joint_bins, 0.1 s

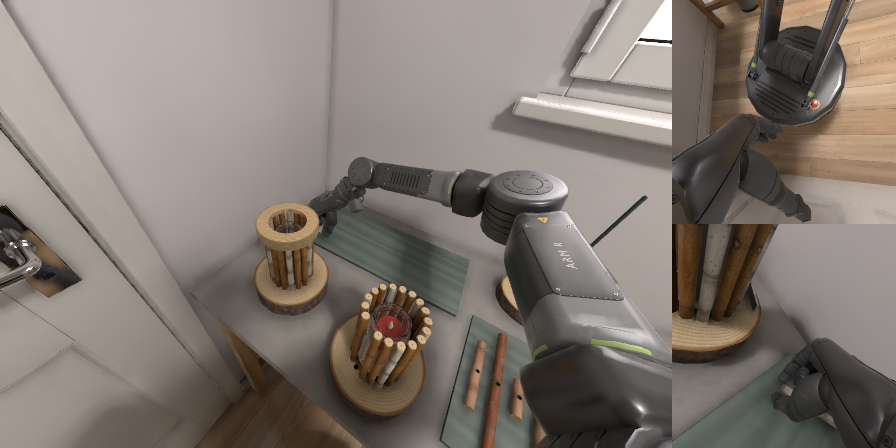R joints 105 44 -109 71 126 -48 -48, 623 -229 805, 0 0 -100, 50 87 0, 7, tips 15 31 124, 15 62 126, 6 44 74, -10 40 66, -22 39 59. L joints 12 62 -42 137 50 -85 -54, 220 262 639, 16 45 -88, 38 79 48, 96, tips 15 12 123, 21 -106 124, 4 -106 125, -13 -107 122, -28 -104 102. Torso joints 181. Base. Head -24 32. Camera 158 -37 1271, 67 -35 -65, -40 -91 7

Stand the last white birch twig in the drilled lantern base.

129 128 129 126 128 125 128 19 128 128 128 128 128 128 128 128 128 128 128 128 128 128 128 128 128 128 128 128 128 128 255 128 128 128 128 128 128 128 128 128 128 128 128 128 128 128 128 128 128 128 128 128
